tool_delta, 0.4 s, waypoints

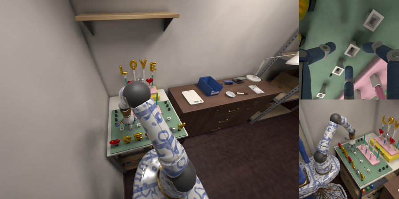R -161 735 427, 0 100 0, -24 0 97, 55, tips 0 -36 147, 31 18 146, -31 17 146. Base. Head -14 45. Camera 813, 0 71 71, 100 0 0

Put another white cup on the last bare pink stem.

R500500523500500501492t500504500i497498501m503499501 B500500500
